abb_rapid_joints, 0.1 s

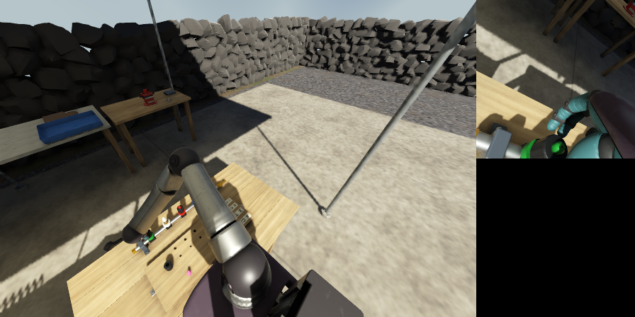R joints 10 71 46 100 60 -54 -64, 566 170 70, -2 -2 -100, 98 -19 -1, 43, tips 15 18 124, 24 76 125, 6 76 125, -10 40 66, -21 39 60. Torso joints 847. Base. Camera 1 94 887, 51 -53 -68, -72 -69 0
MoveAbsJ [10.4,70.9,46.0,99.6,60.2,-53.9,-63.8], vmax, fine, tool0;
g_MoveTo 43.1;
Set_thumb [15.3,17.9,124.2];
Set_index [23.8,75.8,125.5];
Set_middle [6.3,76.1,125.3];
Set_ring [-9.6,40.0,65.6];
Set_little [-21.4,39.2,59.7];
Set_torso [847.0];
Set_base [0.0,0.0,0.0];

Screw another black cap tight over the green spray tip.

MoveAbsJ [16.9,67.6,41.9,101.3,49.5,-26.9,-85.3], vmax, fine, tool0;
g_MoveTo 43.0;
Set_thumb [15.4,18.0,124.2];
Set_index [23.6,76.1,125.5];
Set_middle [6.3,76.0,125.3];
Set_ring [-9.7,39.9,65.6];
Set_little [-20.8,39.1,59.2];
Set_base [0.0,0.1,0.0];
